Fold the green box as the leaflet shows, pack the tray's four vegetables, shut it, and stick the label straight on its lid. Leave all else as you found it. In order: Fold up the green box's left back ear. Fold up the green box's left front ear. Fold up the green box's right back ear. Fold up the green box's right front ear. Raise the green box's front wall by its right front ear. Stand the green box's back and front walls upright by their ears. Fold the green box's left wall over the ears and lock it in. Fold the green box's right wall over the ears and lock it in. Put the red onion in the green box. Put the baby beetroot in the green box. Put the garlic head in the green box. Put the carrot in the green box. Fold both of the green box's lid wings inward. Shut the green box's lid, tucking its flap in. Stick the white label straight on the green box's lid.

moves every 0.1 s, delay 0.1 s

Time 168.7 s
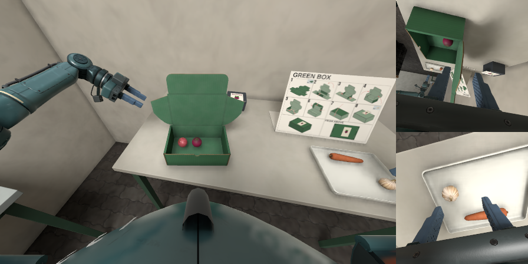C545 R672602298502599514402499520067e636543225 L449575367577564501503496600040e393546293 E500545

hold
hold
R499500500
hold
R502509501
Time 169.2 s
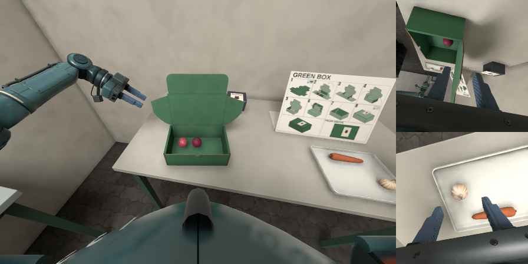C545 R678602296503599514402500520067e636543226 L449575367577564501503496600040e393546293 E500545

R505527502
R506540503
R504543504
R502536504
R501525503
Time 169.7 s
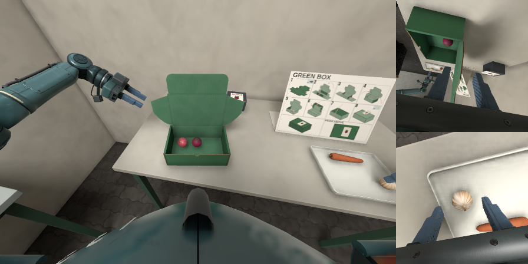C545 R680617297503599513402500520067e637543232 L449575367577564501503496600040e393546293 E500545

R501514502
hold
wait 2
R500500500
R500500500500500500497
hold
